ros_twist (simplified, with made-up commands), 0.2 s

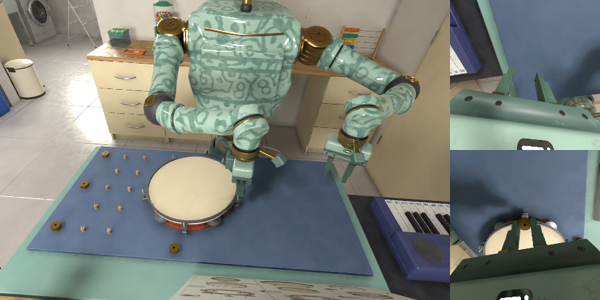R 526 16 105, 0 0 -100, 99 -10 0, 22. L 450 296 108, 1 1 -100, -39 -92 -1, 42. Base. Camera 991 -29 603, -78 -1 -62, -5 100 5

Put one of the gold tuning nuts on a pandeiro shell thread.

right_twist: {linear: {x: 0.001, y: -0.019, z: -0.018}, angular: {x: 0.00, y: 0.00, z: 0.00}}
right_gripper: {position: 0.001}
left_twist: {linear: {x: 0.000, y: 0.000, z: 0.000}, angular: {x: 0.00, y: 0.00, z: 0.00}}
left_gripper: {position: 0.042}
cmd_vel: {linear: {x: 0.000, y: 0.000}, angular: {z: 0.00}}
